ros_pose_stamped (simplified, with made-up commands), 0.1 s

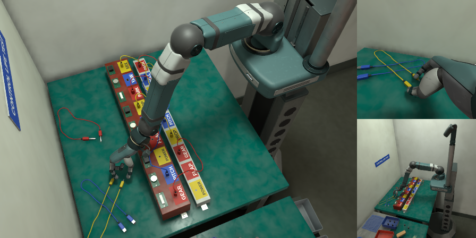R 685 163 45, 16 44 -88, 94 -35 0, 16, tips 15 25 124, 16 69 125, 6 43 74. Base. Camera 689 729 1226, -21 -51 -83, -92 38 0
pose: {position: {x: 0.6846, y: 0.1633, z: 0.0450}, orientation: {x: -0.797, y: -0.554, z: -0.198, w: 0.139}}
gripper: {position: 0.0160}
thumb: {thumb_x: 0.0154, thumb_y: 0.0251, thumb_z: 0.1244}
index: {index_x: 0.0155, index_y: 0.0689, index_z: 0.1253}
middle: {middle_x: 0.0061, middle_y: 0.0433, middle_z: 0.0742}
base: {forward: 0.0000, left: 0.0000, turn_left: 0.000}

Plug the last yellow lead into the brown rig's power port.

pose: {position: {x: 0.6947, y: 0.1730, z: 0.0299}, orientation: {x: -0.794, y: -0.557, z: -0.199, w: 0.140}}
gripper: {position: 0.0161}
thumb: {thumb_x: 0.0156, thumb_y: 0.0250, thumb_z: 0.1243}
index: {index_x: 0.0154, index_y: 0.0691, index_z: 0.1253}
middle: {middle_x: 0.0060, middle_y: 0.0432, middle_z: 0.0741}
base: {forward: -0.0001, left: 0.0000, turn_left: 0.000}
